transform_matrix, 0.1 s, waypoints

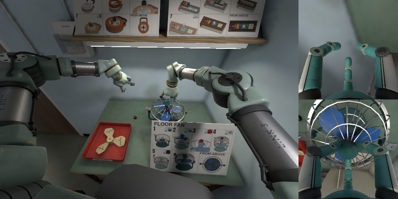R 626 2 1071, 0 0 -100, -23 -97 0, 41, tips 0 -28 146, 25 14 145, -25 14 145. L 663 327 1153, 61 10 -79, -75 -26 -61, 42, tips 0 29 146, 25 -15 147, -25 -14 147. Base. Head 13 41. Camera 111 21 1541, 74 17 -66, 22 -98 0
right matrix: 0.972 -0.234 0.000 0.626 -0.234 -0.972 0.005 0.002 -0.002 -0.005 -1.000 1.071; gripper: 0.041; thumb: 0.000 -0.028 0.146; index: 0.025 0.014 0.145; middle: -0.025 0.014 0.145
left matrix: 0.269 -0.746 0.609 0.663 -0.960 -0.261 0.104 0.327 0.081 -0.613 -0.786 1.153; gripper: 0.042; thumb: 0.000 0.029 0.146; index: 0.025 -0.015 0.147; middle: -0.025 -0.014 0.147
base: 0.000 0.000 0.000
head: 0.223 0.711

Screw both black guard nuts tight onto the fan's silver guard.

right matrix: 0.972 -0.234 0.003 0.625 -0.234 -0.972 -0.003 0.002 0.004 0.002 -1.000 1.071; gripper: 0.042; thumb: 0.000 -0.030 0.146; index: 0.026 0.015 0.145; middle: -0.026 0.015 0.145
left matrix: 0.269 -0.746 0.609 0.662 -0.960 -0.261 0.104 0.327 0.081 -0.613 -0.786 1.153; gripper: 0.040; thumb: 0.000 0.028 0.147; index: 0.025 -0.014 0.147
base: 0.000 0.000 0.001
head: 0.221 0.710
